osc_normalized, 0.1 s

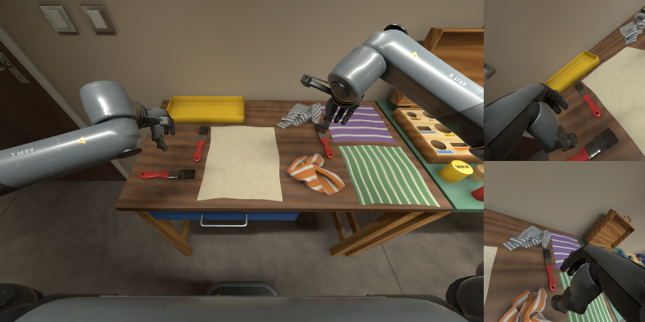R 564 -265 1043, 0 0 -100, 77 -63 0, 49, tips 17 15 124, 26 79 125, 6 81 124, -16 81 121. L 520 229 1017, 0 0 -100, -100 -1 0, 50, tips 17 -16 123, 27 -82 125, 6 -84 125, -16 -84 121. Base. Head 0 52. Camera 125 0 1416, 62 0 -79, 0 -100 0

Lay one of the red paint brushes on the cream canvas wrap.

[0.058, -0.039, -0.044, 0.002, 0.002, -0.098, -0.08, 0.000, 0.000, 0.000, 0.000, 0.000, 0.000, 0.000, 0.000, 0.000, 0.000, 0.000, 0.000, -0.010, 0.019, -0.037, 0.000, 0.000, 0.000, -0.20, 0.000, 0.000, 0.000, 0.000, 0.000, 0.000, 0.000, 0.000, 0.000, 0.000, 0.000, 0.000, 0.000, 0.000, 0.000, 0.000, 0.000]
